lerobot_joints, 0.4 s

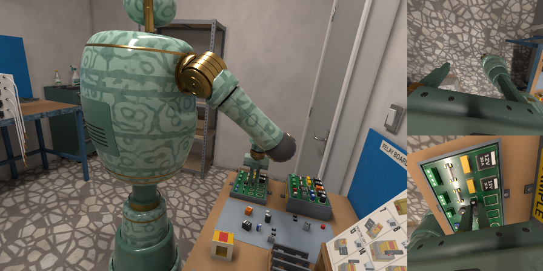R joints 36 43 -58 91 80 -95 48, 415 -274 50, 1 0 -100, 35 -94 0, 13. L joints 106 80 -82 107 155 -142 84, 365 436 439, 0 -1 -100, 0 -100 1, 110. Torso joints 463. Base. Camera -448 -634 554, 74 59 -32, 64 -77 7
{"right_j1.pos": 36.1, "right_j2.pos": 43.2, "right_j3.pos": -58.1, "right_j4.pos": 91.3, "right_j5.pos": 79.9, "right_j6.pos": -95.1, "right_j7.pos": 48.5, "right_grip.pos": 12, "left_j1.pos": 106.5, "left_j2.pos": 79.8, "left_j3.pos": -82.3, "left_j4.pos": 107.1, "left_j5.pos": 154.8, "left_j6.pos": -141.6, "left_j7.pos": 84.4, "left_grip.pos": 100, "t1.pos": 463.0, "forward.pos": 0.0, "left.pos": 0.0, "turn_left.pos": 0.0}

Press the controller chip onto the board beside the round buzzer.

{"right_j1.pos": 35.5, "right_j2.pos": 42.2, "right_j3.pos": -58.2, "right_j4.pos": 89.3, "right_j5.pos": 78.4, "right_j6.pos": -93.4, "right_j7.pos": 46.9, "right_grip.pos": 0, "left_j1.pos": 106.5, "left_j2.pos": 79.8, "left_j3.pos": -82.3, "left_j4.pos": 107.1, "left_j5.pos": 154.8, "left_j6.pos": -141.6, "left_j7.pos": 84.4, "left_grip.pos": 100, "t1.pos": 463.0, "forward.pos": 0.0, "left.pos": 0.0, "turn_left.pos": 0.0}
